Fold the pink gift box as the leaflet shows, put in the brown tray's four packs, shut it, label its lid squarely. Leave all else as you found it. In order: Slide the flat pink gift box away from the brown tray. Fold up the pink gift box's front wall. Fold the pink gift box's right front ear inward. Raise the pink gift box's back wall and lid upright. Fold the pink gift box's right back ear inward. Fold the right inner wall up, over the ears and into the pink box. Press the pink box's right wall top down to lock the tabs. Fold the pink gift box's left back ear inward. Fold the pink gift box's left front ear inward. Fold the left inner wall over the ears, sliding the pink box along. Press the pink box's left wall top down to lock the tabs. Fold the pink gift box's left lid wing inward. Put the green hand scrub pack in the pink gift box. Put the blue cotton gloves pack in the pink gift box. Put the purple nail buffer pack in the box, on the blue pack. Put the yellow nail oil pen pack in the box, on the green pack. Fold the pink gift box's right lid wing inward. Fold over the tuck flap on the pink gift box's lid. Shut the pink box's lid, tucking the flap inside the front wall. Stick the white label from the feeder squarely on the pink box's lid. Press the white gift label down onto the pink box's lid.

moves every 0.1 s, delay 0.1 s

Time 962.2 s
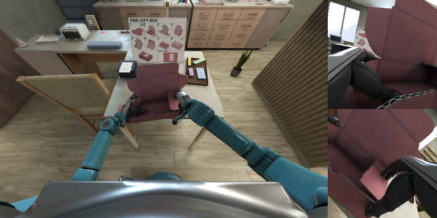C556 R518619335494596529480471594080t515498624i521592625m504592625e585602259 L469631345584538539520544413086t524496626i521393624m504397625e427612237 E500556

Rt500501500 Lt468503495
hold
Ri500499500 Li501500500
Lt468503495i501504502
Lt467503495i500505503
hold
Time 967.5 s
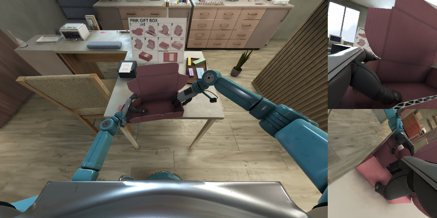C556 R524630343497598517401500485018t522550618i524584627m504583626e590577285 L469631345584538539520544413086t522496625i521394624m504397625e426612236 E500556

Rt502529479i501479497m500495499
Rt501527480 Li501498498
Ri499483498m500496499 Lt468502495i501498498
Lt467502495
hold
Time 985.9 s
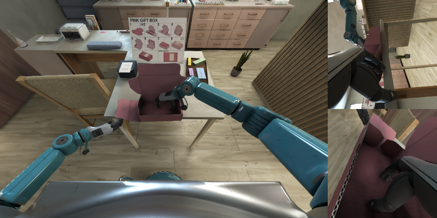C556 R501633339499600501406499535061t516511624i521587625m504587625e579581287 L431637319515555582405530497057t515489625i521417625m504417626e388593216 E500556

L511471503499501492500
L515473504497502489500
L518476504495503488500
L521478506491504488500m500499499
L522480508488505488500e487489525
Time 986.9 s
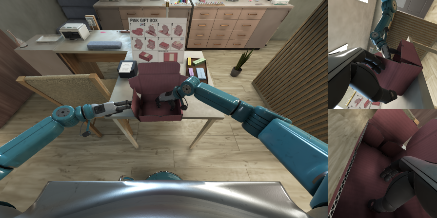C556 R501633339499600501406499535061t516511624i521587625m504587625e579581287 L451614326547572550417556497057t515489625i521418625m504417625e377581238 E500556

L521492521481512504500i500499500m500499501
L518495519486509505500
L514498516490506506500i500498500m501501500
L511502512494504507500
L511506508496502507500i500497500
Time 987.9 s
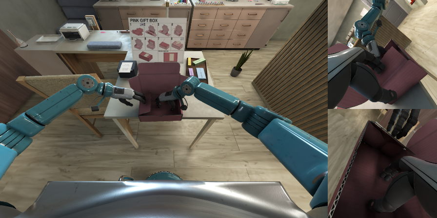C556 R501633340499600501406499535061t516511624i521587625m504587625e579581287 L463617335530594518405531497059t515489625i521413626m504417626e387576269 E500556

L501510501500500509500i500504500
L500506501500500505500i500505499
hold
Li500504499
hold
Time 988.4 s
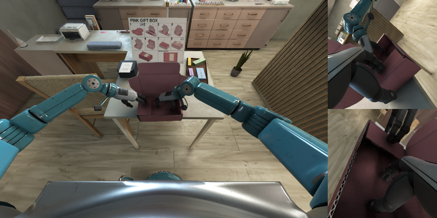C556 R501633340499600501406499535061t516511624i521587625m504587625e579581287 L463620334521596517402521497058t515489625i521417625m504417625e388575271 E500556

hold
L501502501500500501500i501503501m500501500
L504502502498499503500t500496500i500506501m500505500e502496506
L508504502496499505500e505495511
L511509502496500507500t500496500i500505500m500505500
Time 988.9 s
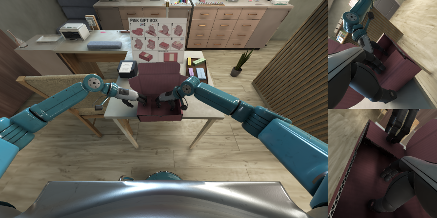C556 R501633340499600501406499535061t515511624i521587625m504587625e579581287 L464619335519597516402519496052t515488625i521421625m505420626e388574272 E500556

L511514502497500509500t500496500i500505500m500505500
L508518502499501509500t500496500i501505500m500505500
L503520501502502509500t500496500i501500500m499500500
L499519502503501508500t500495500i500498500
L497516502503500507500t500495500m500498500
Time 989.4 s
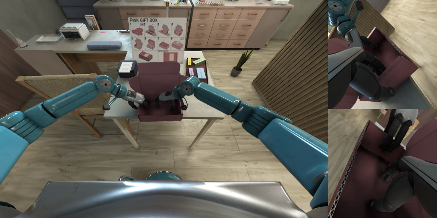C556 R501633339499600501406499535061t515511624i521587625m504587625e579581287 L467626335505599515400506497042t515482625i521425625m504425626e393574277 E500556

L497511502t500495500
L498507501t500495500
L499504502500500501500t500495500
Lt500495500
Lt499496500
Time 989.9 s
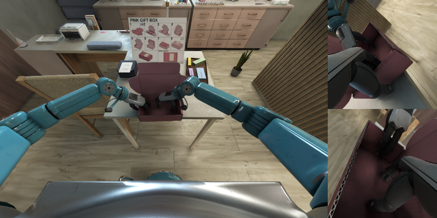C556 R501633339499600501406499535061t515511624i521587625m504587625e579581287 L466630335500599517400501497036t516474625i521423625m504423626e394575278 E500556

L500501501t499496500
Lt500496500
Lt500496500
Lt500496500
Lt500496500
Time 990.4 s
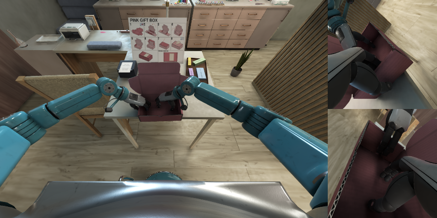C556 R501633339499600501406499535061t515511624i521587625m504587625e579581287 L466630335500599517400500497030t515468625i521423625m504423626e394575278 E500556

Lt500496500
Lt500496500
Lt500496500
Lt500495498i500504500m500503500
Lt502480492i500514498m500508498
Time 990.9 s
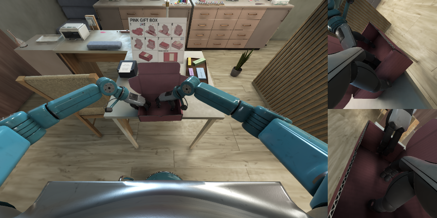C556 R501633339499600501406499535061t515511624i521587625m504587625e579581287 L466630335500599517400500497026t515464625i521423625m504423626e394575278 E500556

Lt504468483i500524494m500513496
Lt505466481i499524493m500513496
Lt505466481i499524492
Li499522493
Lt505468482m500507498
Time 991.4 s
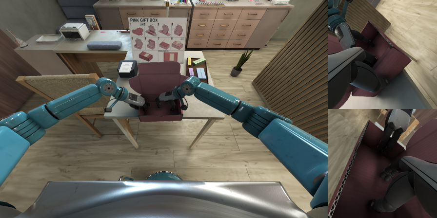C556 R501633339499600501406499535062t515510624i521586625m504587625e579581287 L465631335499599517400500497004t516455621i521436623m504435623e394575278 E500556

Lt504471484m500505499
R505513498 L504498501i500515495
R504510497 L503499502t504471483
R504505498 L502500502m500506498
R504498498t500498500 L501500503
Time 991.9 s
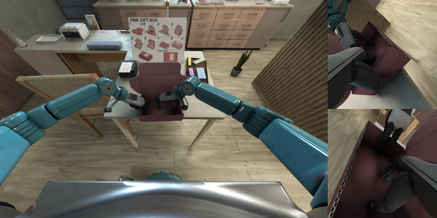C556 R502633339500600501406499535064t515508624i521586625m504588625e580581287 L465630335499599516400500497004t516453622i521435624m504434623e394575277 E500556

R503494501 L500501506499501500500
R501492507499501499500t500498500i500501500 L499501511499502500500t504471483i499519493m501509497
R500494510500502499500 L499501513500502500500
R500498510500503500500 L500501513500502500500
R501500507 L500501509
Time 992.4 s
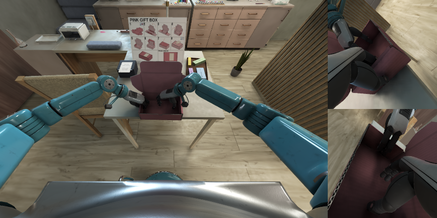C556 R503630341501600500407501536067t515506624i521588626m504588625e579579288 L465630339500599516400501499004t516453622i521435624m505434624e396575279 E500556

L500501504500501501500
hold
hold
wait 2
R500500499 L499502500
hold
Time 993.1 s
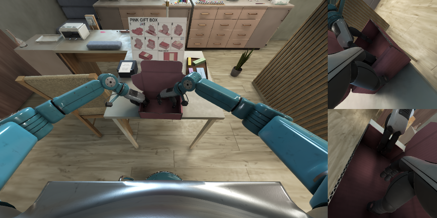C556 R503630343501600500407501538067t515506624i521588626m504588625e579579288 L465630341500599516400500501004t516453622i521435624m505434624e398575281 E500556

hold
R500501500 Lt504472484
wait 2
B503499501
B510495505
B521490511
B532486516
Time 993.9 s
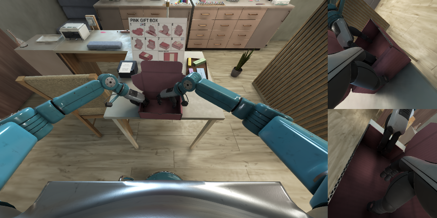C556 R503630343501600500407501538067t515506624i521588626m504588625e579579289 L465630341500599516400500501004t515453622i521435624m505433624e398575281 E500556

B542482521
B549479525
B555476528
Lt506472484m500511496 B558475530
B559474530
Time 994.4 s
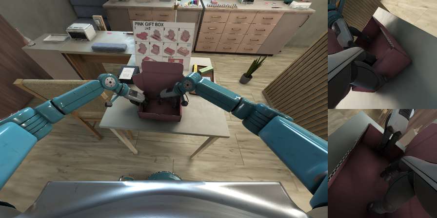C556 R503630342501600500407501538067t515506624i521588626m504588625e579579289 L465630341500599516400500501004t515453622i522435624m505433624e398575281 E500556

B558475529
B555476528
B550479526
B542482522
B533485517
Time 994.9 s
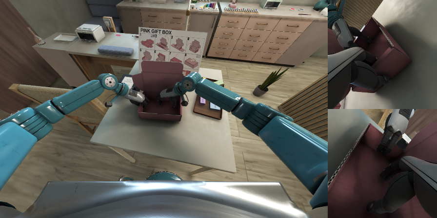C556 R503630342501600499407501538067t515506624i521588626m504588625e579579288 L465630341500599516400500501004t515453622i522435624m505433624e397575280 E500556

B523489512
B512494506
hold
hold
hold
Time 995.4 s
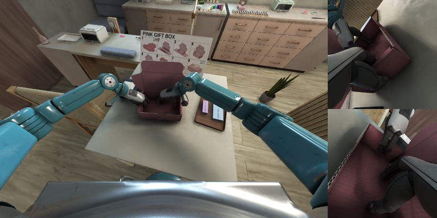C556 R503630342501600499407501537067t515506624i521588626m504588625e579579288 L465630341500599516400500501004t515453622i522435624m505433624e398575280 E500556

hold
hold
hold
L500500500500500500500
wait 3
R500501498500502500500 Lt503483492i499512497m500507498
R500503496500504500500 Lt501497499i500502500m500501500
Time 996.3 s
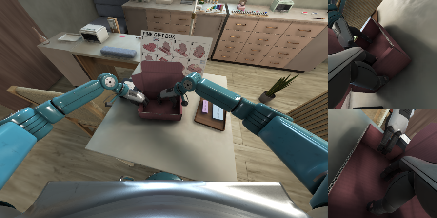C556 R503630342501600500407501538067t515506624i521588626m504588625e579579288 L465630341500599516400500501004t516453622i522435624m505433624e398575280 E500556

R501507495500505500500 L500499500t500501500i500499500m500499500
R501509495500505500500 L500497500499500500500t500501500i500499500m500499500
R500512497 L501485500497501498500t500501500i500498500m500498500
R500513498 L501472499494502496500t500502500i500498500m500498500
R501514498 L500467499492503495500t500512500i500492500m500492500
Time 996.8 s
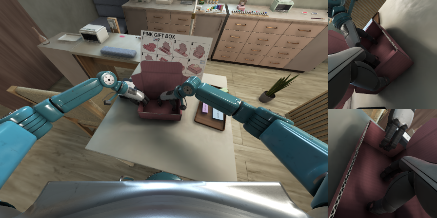C556 R503633341500600500410500544066t515506624i521587625m504587625e580581286 L465626341502599513400502501010t515457623i522432624m505431624e397574281 E500556

R501514499499501498500i501501500m500502501 L497470501491503495500t500523500i500490501m500491501
Ri501502500 L490480502492502495500m499494501
L485492503494501496500t500512501i500497501m499499501
Rm499503501 L488505503496501498500i500501500m499502500
Rt500501501i500503500 L495512502i499503500m500503500
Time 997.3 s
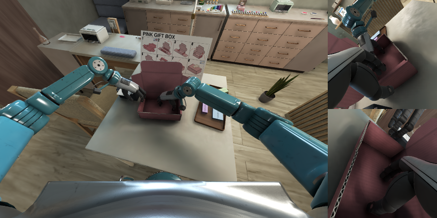C556 R502633341499600501411499545067t515505624i521586625m505586625e580582286 L461616340510599501401510504041t515479624i522423626m504423625e397570284 E500556

Ri500504500m499504501 L500512501i499504500m500504500
R502514498 L499510501i500504500
Ri501505500m499505501 Lm500503501
Rt501501500
Li500502500
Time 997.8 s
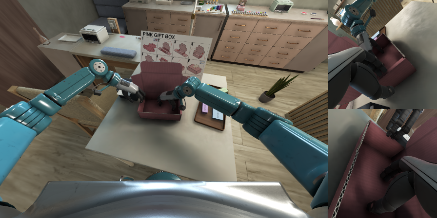C556 R502633341500600501411500545067t514506625i521587625m504587625e580582287 L461618341512599500401512505038t515479624i521427625m504427624e398571284 E500556

Rm499505501 L497509501
Lm500502501
Rm499505501 L497505501
L497498501499499502500
L494492502497494501500
Rm499506501 L490486505493486500500m500503501
Rt502501500 L487485508489478498500m500501500
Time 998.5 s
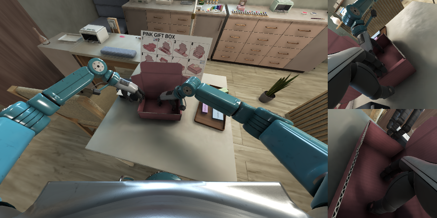C556 R502633341500600501411499545068t515505624i522589625m504588625e580582286 L460616340511599499401511502037t515479625i521428626m504427626e397571283 E500556

L484489511486471497500i500499500e485492492
L482493511484467497500m500499499e484492490
L480494511484466496500e484493489
Ri499501500 L480494511484466496500
Rm499504502 L480495511484466496500
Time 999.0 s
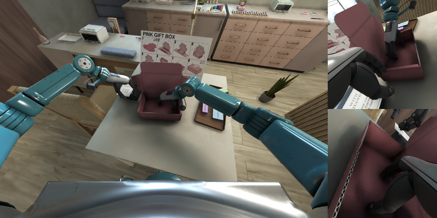C556 R502633341500600501411499545069t515505624i522590625m504589625e580582286 L452610344521596483414510451037t515479625i521427626m504428625e390567279 E500556

Rt502502501 L482495513485468496500
Ri499500500 L484496515486471497500
Ri500499500 L491497522489478498500
Ri500498500 L499498530494487499500
L509500530498494499500
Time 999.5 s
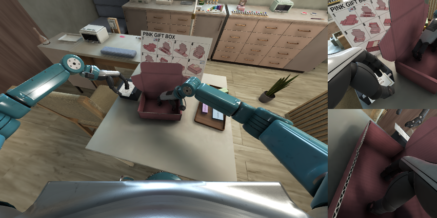C556 R502633341500600501411499545069t515505625i521590625m504588625e580582287 L444607351538589475451496413037t515479625i521427626m504428625e386564277 E500556

L518502521
L523503508500500500500
L523503498501501500500
Rt503503500 L517504489503501500500
Rm500504502 L508504481505502499500e484502485
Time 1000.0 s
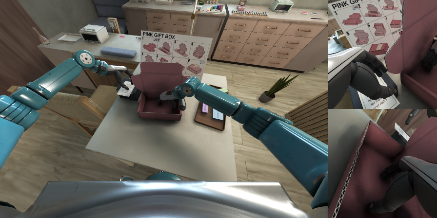C556 R502633341500600501411499545069t515505625i521588625m504588625e580582286 L453607359540588475455496411037t515479625i521427626m504428625e394565284 E500556

L503504477507502498500
L503504475509502498500
Rt502504500 L508504477511501500500i500502500
L515504479512499502500
L521503483514497504500
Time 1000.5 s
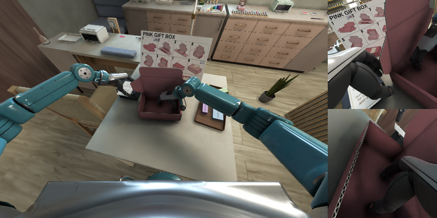C556 R502633341500600501411499545069t515504624i521588625m504588625e580582286 L456609348541591488453509412038t515479625i521426626m504428625e385567274 E500556

L525501487515494505500i501503499
Rt502505500m499504501 L528500493516491507500
Rt502505501 L529499499516487509500
L529499506514484510500
L527499512512480510500i501499501
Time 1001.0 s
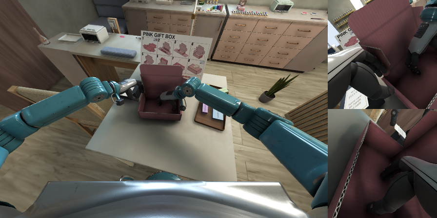C556 R502633341500600502411499545069t515505624i521588625m504589625e580582286 L468610343529594517463528411035t515479624i521430625m504428625e386574270 E500556

L523499516509479509500i501498501
Rt502505500i501499500 L519500517506478508500i501497501m500499500
L515501516503481506500
L511501513502485504500i500498500
L506501510501491502500m501497501
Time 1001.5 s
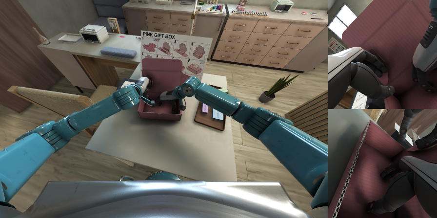C556 R502633341500600501411499545069t515505624i521588625m504589625e580582287 L478609350506593537491537408035t515479625i522428626m504430625e407587277 E500556

Rm499503502 L502501507500496501500i499500500m501496501
Ri500499500
Lm500495501
hold
L499501502m500495501
Rt502506501 L494501498498505499500m500495501e486494499
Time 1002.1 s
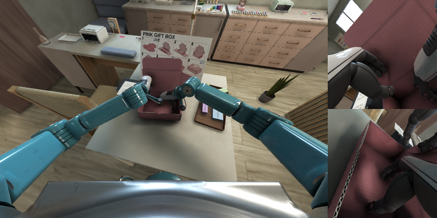C556 R502633341500600501411499545068t515505624i521588625m504589625e580582286 L479609352502593538497538407036t515479625i521428626m504429625e413589279 E500556

Rm499502502 L488501493496512498500m500495501
L481502487495519496500
L476502483493523494500
R502514498m499502501 L471501487489520492500m500499500
R502513498 L468500493486515490500m500501500
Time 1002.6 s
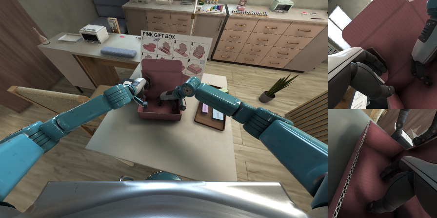C556 R502633341500600501411499545068t515505625i521588625m504589626e580582286 L473609346515594530477533408038t515479625i521428626m504424626e396583273 E500556

R502507498t503506500 L467499494485512491500m500503499
R502501498 L466499491485513493500
R502492498m500501501 L468499482488519497500
R502481497t499498500 L471499474492525499500m500501500
R502471496t498495499m501498499 L473500469494528501500
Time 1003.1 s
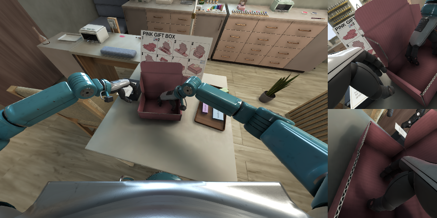C556 R503632340501600500411501545064t517511625i521588625m503591626e581581286 L457609338530595501455515412037t515479624i521428626m504427625e379567265 E500556

R504467495t498495500 L475500470495528501500
R505465494 L483501478496520500500
R504466493t499499500m500499500 L492501488497511500500
R503472494 L498501495
R503480496
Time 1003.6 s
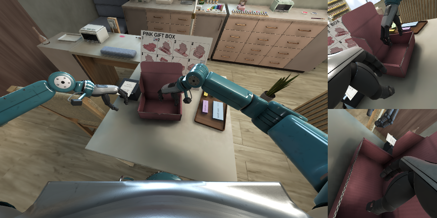C556 R505615337501600500411501545068t515505625i521588625m504589625e585576288 L446609325527595483425509434037t515479624i521428626m504427625e374561260 E500556

R502489498
hold
hold
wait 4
L500500499
hold
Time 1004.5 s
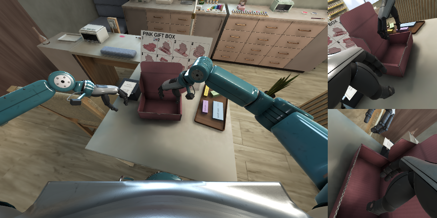C556 R505609336501600500411501545067t515506624i521588625m504588626e587574289 L446609325526595482424508435037t515479624i521428626m504427625e374561261 E500556

hold
hold
R514501499500502500500t500505500i500495500m500495500
R529501497500506500500
R547500494500510500500t500505500i500495500m500495500e540496479
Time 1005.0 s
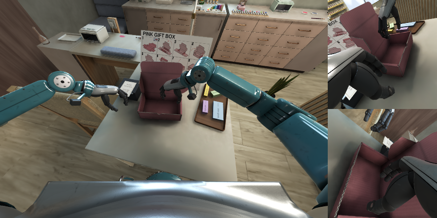C556 R509609336501600500412501547062t515508624i521585625m504586626e588574288 L446609324526595482424509435037t515479624i521428626m504427625e374561260 E500556

R559500493500513500500t500504500i500496500m500496500e548492471
R566501493500514500500t500508500i500495500
R566501494500514500500t500501500i500499500
R564502499500514500500t500505500i500496500m500497500
R562503507500513500500t500498500i500501500m500499500
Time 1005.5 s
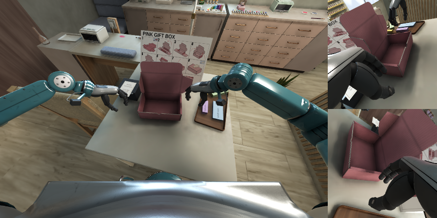C556 R540610332501600500425500566051t515515624i521579625m504581626e611570273 L446609324526595482424509435037t515479624i521428626m504427625e374561260 E500556

R560504517499512500500
R558505525499512500500m500501500
R555506533500512500500
R553506538501511500500
R550506541501512500500
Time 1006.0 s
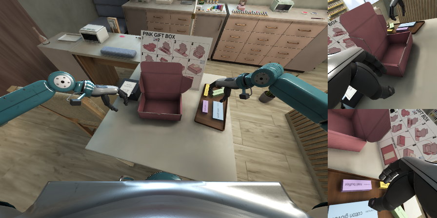C556 R570612344500600500441500581052t515513624i521580625m504580626e620565263 L446609324526595482425508435037t515479624i521428626m504427625e374561260 E500556

R545507543500514499500
R530510547500517499500
R515512547501519499500
R505515532501514499500
R501515514
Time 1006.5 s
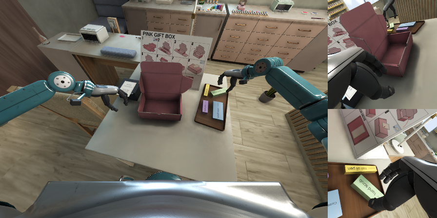C556 R587617367500600500466500594052t515513624i521580625m504580626e612567273 L446609324526595482424508435037t515479624i521428626m504427625e374561260 E500556

R499510502
hold
R499501500
hold
hold
hold
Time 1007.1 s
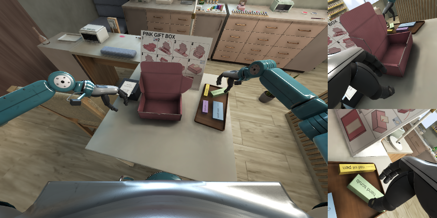C556 R587620368500600500468500595052t515513624i521580625m504580626e609568276 L446609324526595482424508435037t515479624i521428626m504427625e374561260 E500556

hold
hold
R499499499
hold
R500500500
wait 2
R500505500t500502500i500499500m500499500e501498500
R500510500t500506500i500496500m500498500
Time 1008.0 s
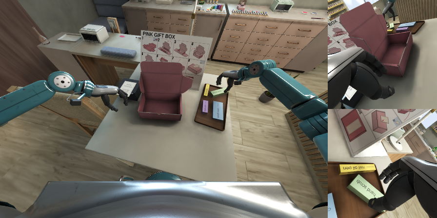C556 R587620368500600500468500595052t515513624i521580625m504580626e609568275 L446609324526595482424508435037t515479624i521428626m504427625e374561260 E500556

R501515500t500502500i500499500m500499500
R500518500t500505500i500497500m500497500
R501518500t500499500i500499500m500499500
R500515500t500499500
R500511500
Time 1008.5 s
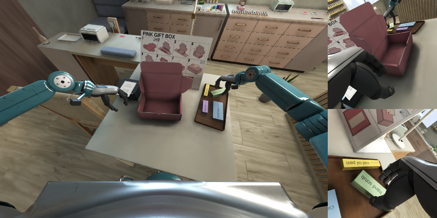C556 R587628368500600500468500595045t515518625i521577625m504577626e608570276 L446609324526595482424508435037t515479624i521428626m504427625e374561260 E500556

R500509500
hold
hold
hold
Rt500505500i500495500m500494500
hold
